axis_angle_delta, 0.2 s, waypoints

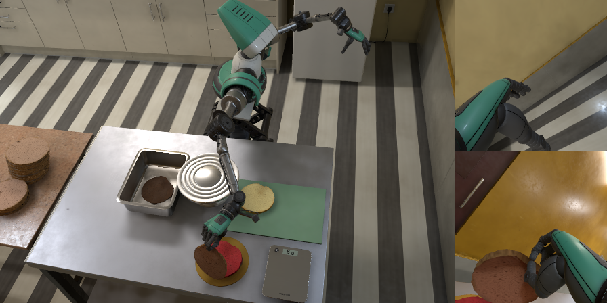R 85 -995 164, -30 -63 -72, -30 -65 70, 0, tips 18 40 105, 19 56 107, 6 45 63, -10 43 56, -22 42 51. L 572 167 248, 0 0 -100, -100 0 0, 96, tips 15 12 123, 21 -106 124, 4 -106 125, -13 -107 122, -28 -104 102. Base. Camera 438 -1683 1566, -21 63 -75, 97 21 -9

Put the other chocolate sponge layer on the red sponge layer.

right position: 1.2 2.7 -1.6; rotation: 0.91 -0.41 0.00 6.6; thumb: 0.1 0.5 -0.2; index: 0.1 -0.5 -0.3; middle: 0.0 0.0 0.0; ring: 0.0 0.0 -0.1; little: 0.1 -0.1 0.1
left position: 0.0 0.1 0.0; rotation: -0.61 -0.43 0.66 0.1
base: 0.0 0.0 0.0
